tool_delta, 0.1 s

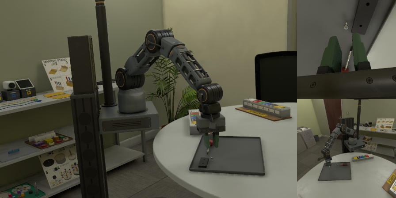R 206 410 1125, 0 100 0, -100 0 -7, 21. Base. Camera 483, -1 20 98, 100 7 0

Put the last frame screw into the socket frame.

R505501514500500499500 B500500500
